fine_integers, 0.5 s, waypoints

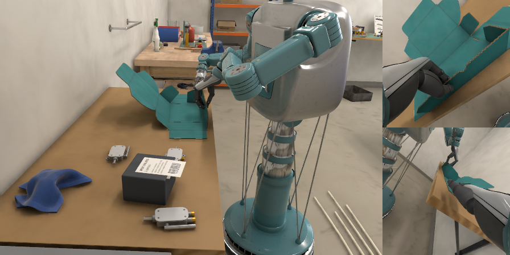R 258 -462 830, 17 31 -93, 43 83 36, 30, tips 55 104 74, 27 143 97, 4 154 102. L 353 -45 905, -5 0 -100, -98 20 5, 0, tips 15 -39 123, 21 -51 125, 4 -51 124. Base. Camera 700 1126 1331, -22 -89 -40, -97 23 2
25838,-46157,82962,7045,29198,5357,2973,5518,10375,7435,2706,14337,9683,385,15360,10178,35275,-4454,90524,19596,-24050,-560,0,1526,-3895,12309,2076,-5067,12529,385,-5140,12369,0,0,0

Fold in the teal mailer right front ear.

25517,-46673,81802,7036,29260,5192,2994,5518,10378,7433,2690,14297,9695,393,15358,10179,35193,-4427,89913,19585,-24032,-680,0,2043,-6593,11010,1900,-2961,11435,485,-4642,12169,6,-10,1
